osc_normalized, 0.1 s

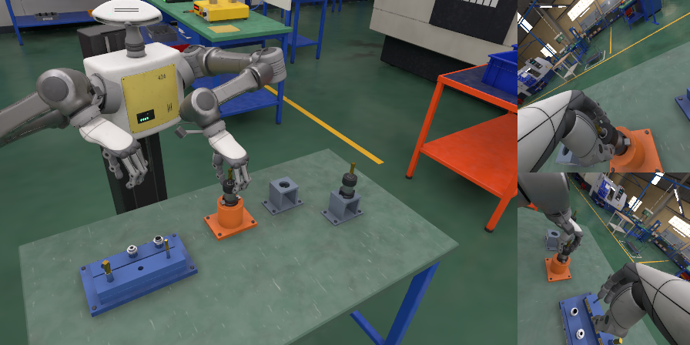R 548 -351 253, -1 0 -100, 92 39 0, 30, tips 15 28 134, 25 74 135, 7 74 135, -11 74 131. L 640 -109 148, 0 1 -100, -99 -14 0, 33, tips 14 -25 134, 26 -75 135, 7 -75 135, -10 -43 66. Base. Camera 1235 -667 774, -54 61 -58, 73 68 4

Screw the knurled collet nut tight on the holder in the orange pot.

[0.000, 0.000, 0.000, 0.000, 0.000, 0.000, 0.42, 0.000, 0.000, 0.000, 0.000, 0.000, 0.000, 0.000, 0.000, 0.000, 0.000, 0.000, 0.000, 0.002, 0.000, -0.006, 0.000, 0.003, -0.288, 0.65, 0.000, -0.001, -0.007, 0.000, 0.000, 0.000, 0.000, 0.000, 0.000, 0.000, -0.006, -0.006, 0.000, 0.000, 0.000]
